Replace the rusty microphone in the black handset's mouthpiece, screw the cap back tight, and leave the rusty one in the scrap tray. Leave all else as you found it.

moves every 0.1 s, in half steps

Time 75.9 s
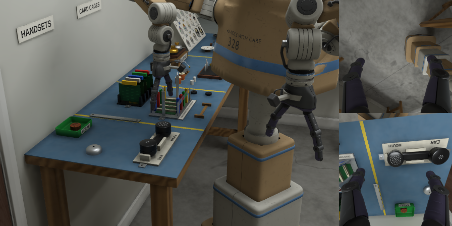C524 R493647626500600500459500409126t500427647i500574646e471555669 L573621486500600500442500582126t500575646i500426647e622535507

R499482503t500498499
hold
R501498502
hold
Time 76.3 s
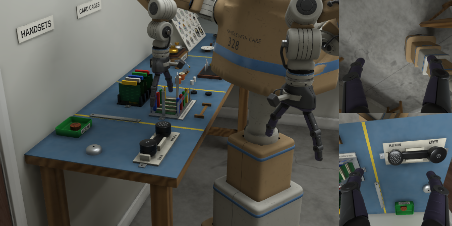C524 R492645626500600500459500409126t500425646i500574646e471553670 L573621486500600500442500582126t500575646i500426647e622535507

hold
hold
hold
hold
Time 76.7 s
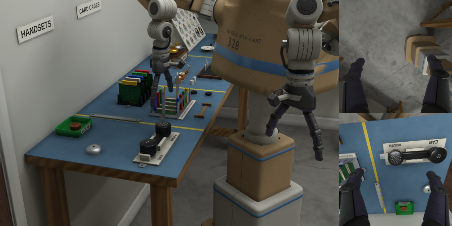C524 R493645626500600500459500409126t500425646i500574646e471553670 L573621486500600500442500582126t500575646i500426647e622535507

hold
hold
hold
hold
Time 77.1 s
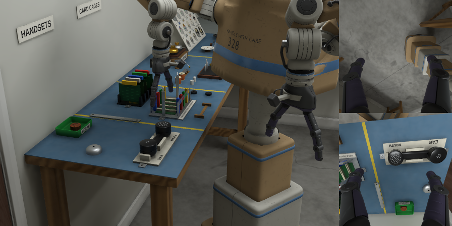C524 R493645626500600500459500409126t500425646i500574646e471553670 L573621486500600500442500582126t500575646i500426647e622535507

done
